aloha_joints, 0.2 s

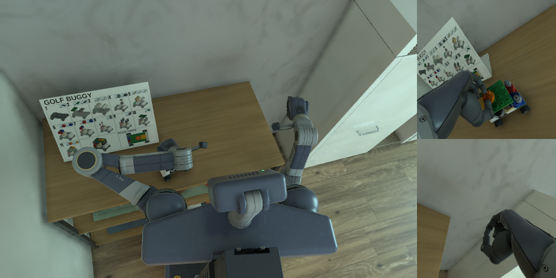R joints 27 47 -11 121 14 -99 3, 521 -298 241, 49 -10 -87, 86 -9 50, 0, tips 18 40 105, 20 51 107, 7 44 67, -10 42 60, -22 40 55. L joints 52 99 -79 136 69 -104 107, 365 192 127, 0 0 -100, -90 -44 0, 7, tips 17 -30 107, 18 -62 108, 6 -44 67, -10 -41 60, -21 -41 54. Torso joints 431. Base. Camera -162 173 1268, 46 -11 -88, -6 -99 9
[0.906, 1.722, -1.378, 2.374, 1.200, -1.811, 1.861, 0.08, 0.017, -0.030, 0.107, 0.018, -0.062, 0.108, 0.006, -0.044, 0.067, -0.010, -0.041, 0.060, -0.021, -0.041, 0.054, 0.478, 0.814, -0.200, 2.120, 0.239, -1.728, 0.051, 0.00, 0.018, 0.040, 0.105, 0.020, 0.051, 0.107, 0.007, 0.044, 0.067, -0.010, 0.042, 0.060, -0.022, 0.040, 0.055, 0.431, 0.000, 0.000, 0.000]

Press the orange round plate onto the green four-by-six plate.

[0.915, 1.754, -1.399, 2.376, 1.209, -1.772, 1.874, 0.04, 0.017, -0.033, 0.106, 0.019, -0.058, 0.107, 0.006, -0.044, 0.067, -0.010, -0.042, 0.059, -0.021, -0.041, 0.054, 0.478, 0.818, -0.200, 2.120, 0.240, -1.731, 0.051, 0.00, 0.018, 0.041, 0.105, 0.020, 0.050, 0.106, 0.007, 0.044, 0.067, -0.010, 0.042, 0.060, -0.021, 0.040, 0.054, 0.430, 0.000, 0.000, 0.000]
